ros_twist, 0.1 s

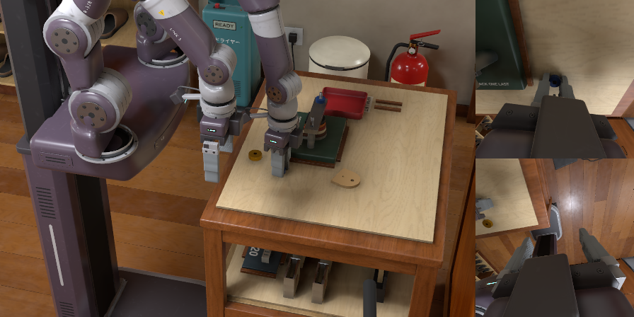R 299 -176 194, -1 0 -100, 0 -100 0, 94. L 382 52 21, -1 0 -100, -20 -98 0, 22. Base. Camera 659 -1408 1162, -20 77 -60, 97 25 -1

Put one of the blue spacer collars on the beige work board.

right_twist: {linear: {x: 0.000, y: 0.000, z: 0.000}, angular: {x: 0.00, y: 0.00, z: 0.00}}
right_gripper: {position: 0.094}
left_twist: {linear: {x: 0.000, y: 0.000, z: 0.003}, angular: {x: 0.00, y: -0.01, z: 0.04}}
left_gripper: {position: 0.000}
cmd_vel: {linear: {x: 0.000, y: 0.000}, angular: {z: 0.00}}
